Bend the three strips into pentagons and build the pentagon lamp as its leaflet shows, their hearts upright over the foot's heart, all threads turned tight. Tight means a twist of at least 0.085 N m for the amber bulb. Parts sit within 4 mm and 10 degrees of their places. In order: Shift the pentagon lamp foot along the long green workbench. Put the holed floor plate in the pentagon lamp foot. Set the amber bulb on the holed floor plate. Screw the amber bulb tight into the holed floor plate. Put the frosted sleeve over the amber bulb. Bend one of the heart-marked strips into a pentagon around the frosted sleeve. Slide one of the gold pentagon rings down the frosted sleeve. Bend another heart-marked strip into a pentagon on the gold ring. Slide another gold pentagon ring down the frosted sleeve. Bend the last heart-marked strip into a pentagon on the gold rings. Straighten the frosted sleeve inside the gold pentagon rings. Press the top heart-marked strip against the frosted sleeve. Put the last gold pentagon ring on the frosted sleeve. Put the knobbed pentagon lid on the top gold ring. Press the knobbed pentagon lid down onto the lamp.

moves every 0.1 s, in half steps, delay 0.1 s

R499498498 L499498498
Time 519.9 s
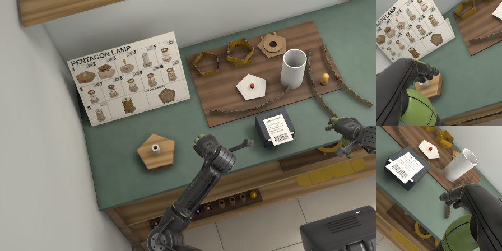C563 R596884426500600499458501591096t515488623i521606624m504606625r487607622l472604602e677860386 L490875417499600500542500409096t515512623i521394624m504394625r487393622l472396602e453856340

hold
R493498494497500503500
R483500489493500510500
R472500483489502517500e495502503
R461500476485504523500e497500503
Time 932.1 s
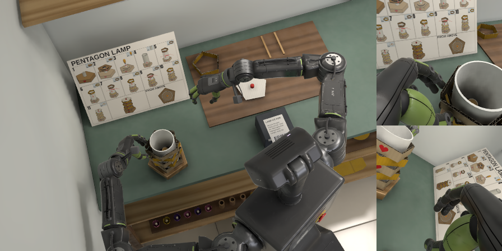C563 R484897487478598503404478516037t515521624i524573626m506575625r490540566l478539559e594857481 L428898437554582518532500405038t515480624i524427626m506427625r490460566l478461560e422858329

R509520574500552494500t500502500m500495500
R509522574497550495500t500503500m500495500
R510526572497550495500i500498500m500499500
R508528571499550496500t501507498i500496499m500496499r500501499l501501499e470508504
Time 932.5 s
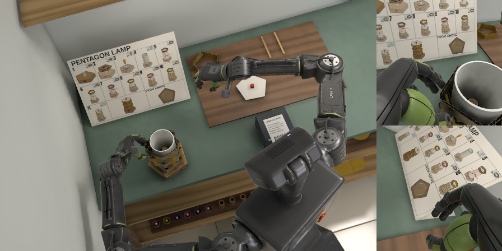C563 R486902502484598508414482548027t515525625i524567625m506568625r490540566l478539559e591859481 L429898437554582518532500405038t515480624i524427626m506427625r490460566l478461560e422858329

R508528571499550496500t500502500i500499500m500499500r500501500l501500501
R508528571497550495500i500501500r500500501 L501498498
R507532569495550496500l500500501
R507536567497550497500
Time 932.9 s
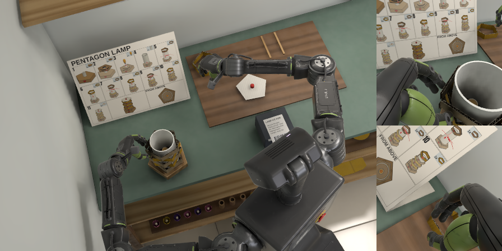C563 R488909518491599510437486577023t515528624i524566625m506566625r490540566l479539560e583862482 L428898437554582518532500405038t515480624i524427626m506427625r490460566l478461560e422858329

R508540563497550497500
R507540552497546497500
R505538539497538497500
R503528524498524499500
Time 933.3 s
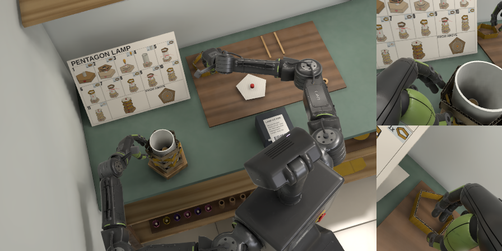C563 R489918532497600509468490594024t515527625i524566625m506566625r490540566l479539560e572866481 L428898437554582518532500405038t515480624i524427626m506427625r490460566l478461560e422858329

R503512509500512500500
hold
hold
hold
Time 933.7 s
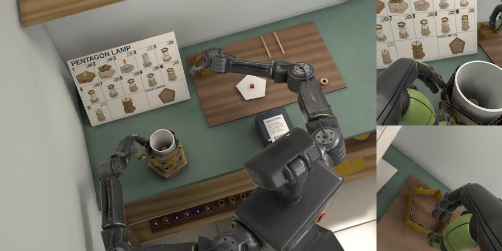C563 R490920534498600509476491597024t515527625i524566625m506566625r490540566l479539560e570867480 L428898437554582518532500405038t515480624i524427626m506427625r490460566l478461560e422858329

R494502500500496500500
R489506501
R494522500498498499500
R498536499t500506500i500495500m500495500
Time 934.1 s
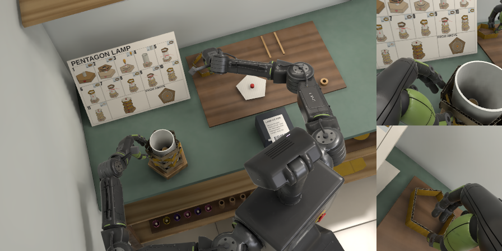C563 R488922534498600509474491596024t515527625i524566625m506566625r490540566l479539560e568868480 L428898437554582518532500405038t515480624i524427626m506427625r490460566l478461560e422858329

R501536498e491508495
R501528498i500495500m500495500e493506496
R502512499t500505500i500495500m500495500
Rt500505500i500495500m500495500
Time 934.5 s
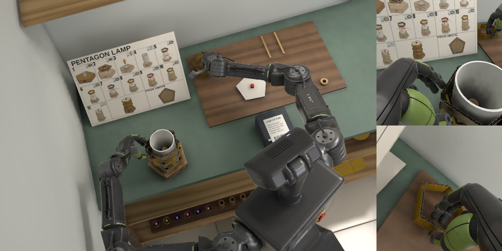C563 R488930534498600508474492596013t515533625i524561625m506561625r490540566l479539560e567869479 L428898437554582518532500405038t515480624i524427626m506427625r490460566l478461560e422858329

R502498499t500505500i500495500m500495500
Rt500505500i500495500m500495500
Rt500505500i500495500m500495500
Rt500502500i500494500m500494500
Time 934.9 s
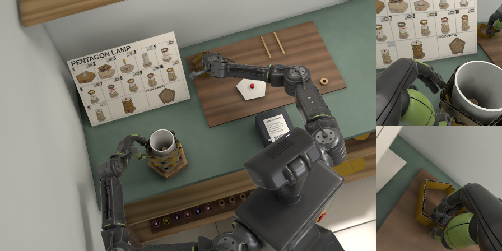C563 R488930534498600508474492596002t515538625i524556626m506555626r490540566l479539560e567870479 L428898437554582518532500405038t515480624i524427626m506427625r490460566l478461560e422858329

Rt500505498i499498499m500498499r500500499
R501498498t501510496i499497498m499497497r500500497l500500498
Rt501512496l501500497
Ri499495498m499495497r500500497
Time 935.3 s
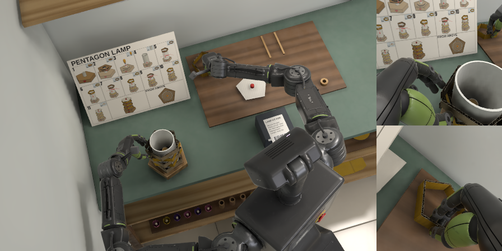C563 R488930534498600508474492596000t515539624i524555626m506554625r490540565l479539559e567870479 L428898437554582518532500405038t515480624i524427626m506427625r490460566l478461560e422858329

R503492497m500494498r500500497l501501497
R507468490r500500497
R513442479
R517424455r500500497l500500498
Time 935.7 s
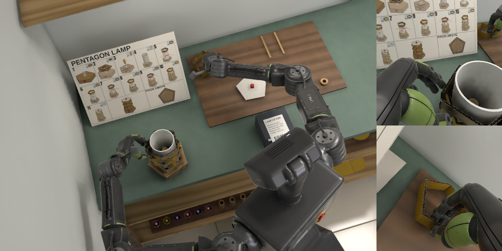C563 R489926533498600508474492596000t515539625i524554626m506554626r490540561l479540555e570867480 L428898437554582518532500405038t515480624i524427626m506427625r490460566l478461560e422858329

R519416435
R514420423500500500500
R507424414r500501498l500501498e517470507
R498430408498496499500
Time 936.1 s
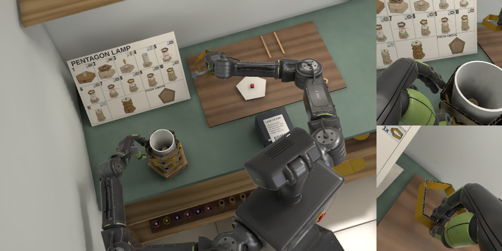C563 R492909519497600509474491596000t515539625i524554626m507554626r490540559l479540553e578862482 L428898437554582518532500405038t515480624i524427626m506427625r490460566l478461560e422858329

R493434404498492499500
R489440403498484499500r499501499l500501499
R484444399498474499500
R482448399501468498500
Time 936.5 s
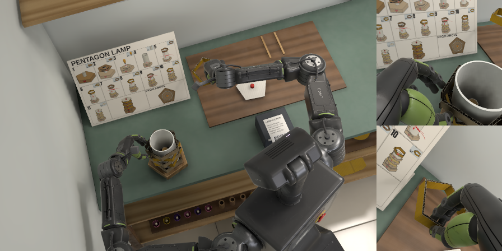C563 R491895498497600508465491593000t515539625i524554626m507554626r490541557l478541552e577858483 L428898437554582518532500405038t515480624i524427626m506427625r490460566l478461560e422859329

R478450398501466498500r500501499e477480501
R474454396498466499500e468476501
R472456398498466499500
R470462397498466499500
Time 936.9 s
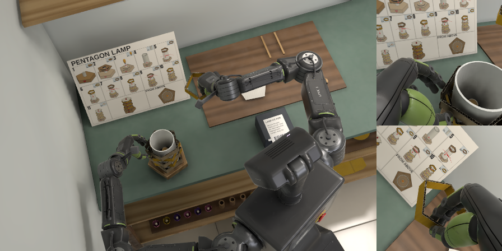C563 R485885476495600508443491582000t515539625i524554626m507554626r490542556l478542551e571853483 L428898437554582518532500405038t515480624i524427626m506427625r490460566l478461560e422859329

R465462398498466499500
R462468397500466500500
R459472398500468500500
R452476400500466500500e427482478
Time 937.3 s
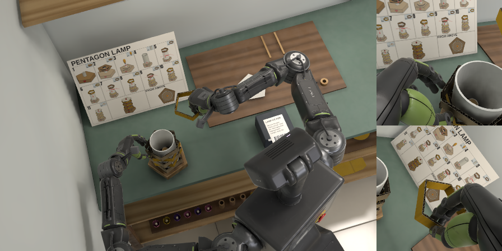C563 R477878454494600506424491564000t515539625i524554626m507554626r490542556l478542551e557851480 L428898437554582518532500405038t515480624i524427626m506427625r490460566l478461560e422859329

R447484405498466499500e428484475
R439500417498468501500
R433516436499470502500
R441526472499474502500
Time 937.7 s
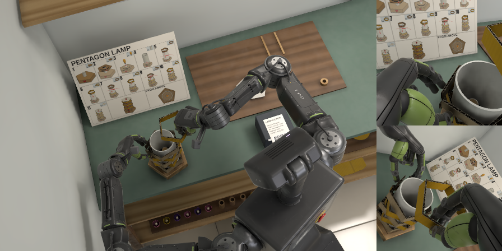C563 R463877433493600504409492541000t515539625i524554626m507554626r490542556l478542551e542850474 L428898437554582518532500405038t515480624i524427626m506427625r490460566l478461560e422858329

R458530500499482502500
R482520511499490502500
R498506508
hold
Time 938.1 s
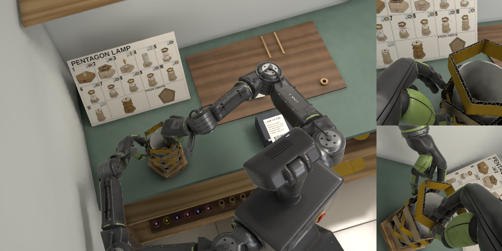C563 R456882434492600503406492533000t515539625i524554626m507554626r490542556l478542551e541853474 L428898437554582518532500405038t515480624i524427626m506427625r490460566l478461560e422858329

hold
hold
hold
hold
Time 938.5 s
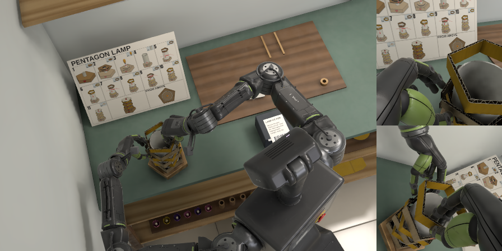C563 R456882434492600503406491533000t515539625i524554626m507554626r490542556l478542551e541853474 L428898437554582518532500405038t515480624i524427626m506427625r490460566l478461560e422858329

R504498501
hold
R504498501
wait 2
R502500501502500499500
R502502501
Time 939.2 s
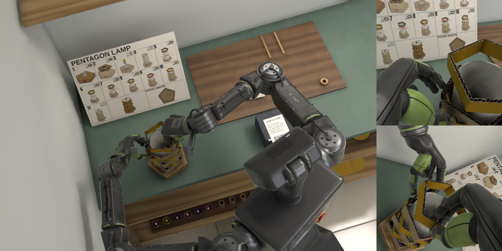C563 R457882434492600504406492533000t515539625i524554626m507554626r490542556l478542551e541853474 L428898437554582518532500405038t515480624i524427626m506427625r490460566l478461560e422858329

R502504501501500496500
R499508502498498491500
R499508502497498489500
R499508502495500488500
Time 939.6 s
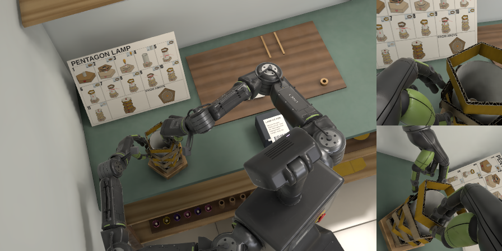C563 R456884434498600503405497532000t515539625i524554626m507554626r490542556l478542551e539853473 L428898437554582518532500405038t515480624i524427626m506427625r490460566l478461560e422858329

R499508502495500488500
R500508500495500488500
R500504500
R502500501
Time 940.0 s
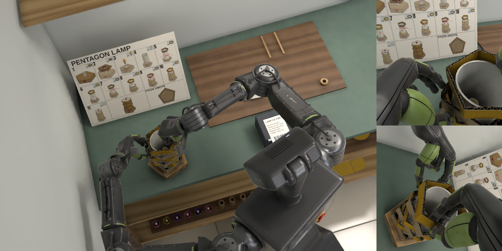C563 R456886434506600500406506532000t515539625i524554626m507554626r490542556l478542551e537853472 L428898437554582518532500405038t515480624i524427626m506427625r490460566l478461560e422858329

hold
hold
Rt501508498i499496499m499496498r500501500
Rt500503499i500499499m500499499
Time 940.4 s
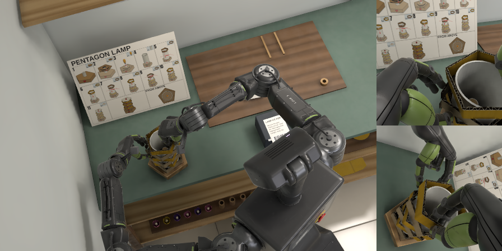C563 R456886434506600500406505532000t515539625i524554626m506554626r490542556l478542551e537853472 L428898437554582518532500405038t515480624i524427626m506427625r490460566l478461560e422858329

Rt500499500i500501500m500501500r500499500
Rt500497500i500503500m500503500r500499500
Rt500496500i500504500m500504500
hold
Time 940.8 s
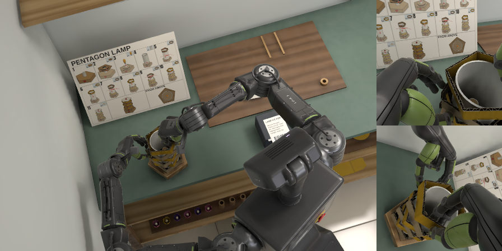C563 R456886434506600500406505532005t515536625i524557626m506557626r490542556l478542551e537853472 L428898437554582518532500405038t515480624i524427626m506427625r490460566l478461560e422858329

Rr500499502l500499501
Rl500500503
R504494499t500495500i500505500m500505500r500499506l500499503
R511472497t500493500i500507500m500508500l501497504
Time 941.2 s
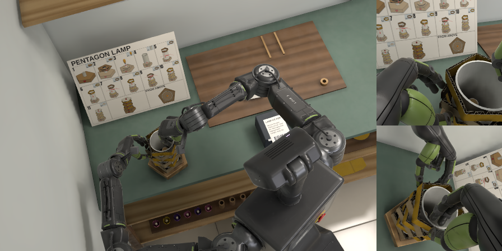C563 R456885434506600500406506532014t515533625i524561625m506561626r490540560l478541554e537853472 L428898437554582518532500405038t515480624i524427626m506427625r490460566l478461560e422858329

R521448494t500496500i500504500m500504500l501498505
R542450494t500493500i500507500m500507500r500500502l500500503e516470511
R561468499r500500502l500501503
R569498529r500500502l500500502
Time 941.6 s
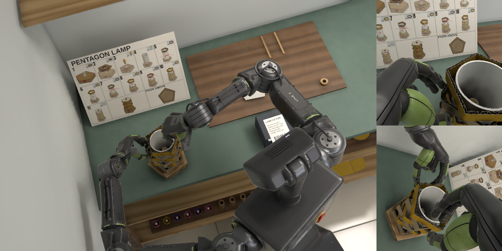C563 R464877433505600500406505532027t515526625i524568625m506568626r490540563l478540558e541848474 L428898437554582518532500405038t515480624i524427626m506427625r490460566l478461560e422859329

R568522560r500500502
R569536579500498500500r500500502
R570538581499498502500
R569538579499498502500
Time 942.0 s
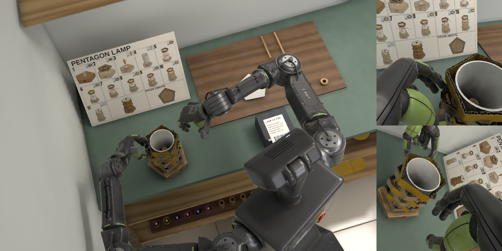C563 R478884449504600500405504532030t515524625i524570625m506570626r490540566l478539560e562854481 L428898437554582518532500405038t515480624i524427626m506427625r490460566l478461560e422859329

R569538579e611516512
R569536579502498501500
R569538577
R569540577499498502500
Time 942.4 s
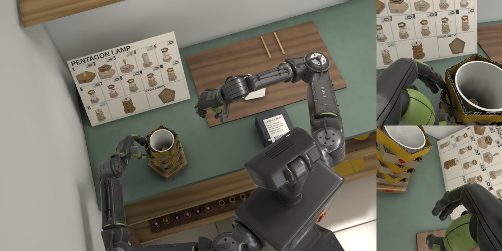C563 R493892466504600500405503531030t515524625i524570625m506570626r490540566l478539560e586857482 L428898437554582518532500405038t515480624i524427626m506427625r490460566l478461560e422858329

R567538578
R569538579
R567540576502498501500
R565542576
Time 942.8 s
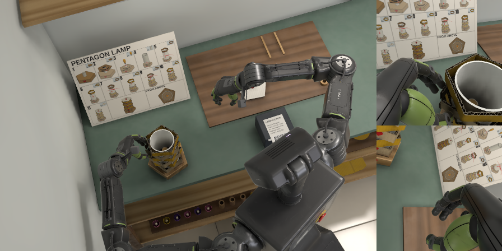C563 R507901483502600500404502529030t515524625i524570625m506570626r490540566l478539560e606858478 L428898437554582518532500405038t515480624i524427626m506427625r490460566l478461560e422858329

R567542576499498502500
R565542576
R565544576
R563544571502498501500
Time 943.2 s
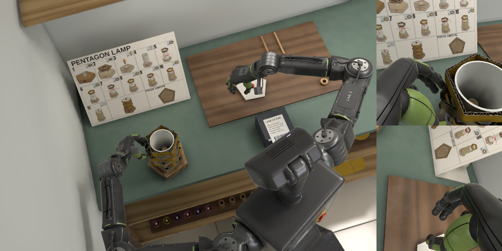C563 R521911500501600499404501528030t515524625i524570625m506570626r490540566l478539560e617856473 L429898437554582518532500405038t515480624i524427626m506427625r490460566l478461560e422858329

R559546568501498502500
R550546557
R536540540
R518522518
